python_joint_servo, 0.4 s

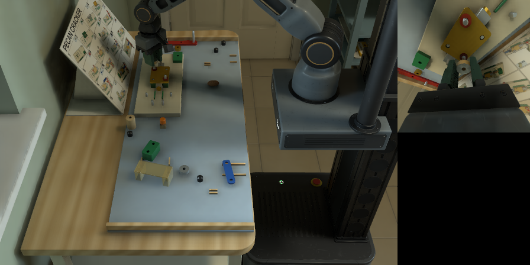R joints 16 45 80 0 55 -157, 581 -153 102, 0 0 -100, 64 77 0, 27. Torso joints 518. Base. Camera 375 1151 1025, 3 -71 -70, -100 -2 -2
arm.servo_j([0.285, 0.793, 1.397, 0.000, 0.953, -2.736])
arm.gripper.move(0.027)
torso.move(0.518)
base.move(0.000, 0.000, 0.000)

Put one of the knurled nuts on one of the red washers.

arm.servo_j([0.285, 0.812, 1.399, 0.000, 0.933, -2.736])
arm.gripper.move(0.000)
base.move(0.000, 0.000, 0.001)
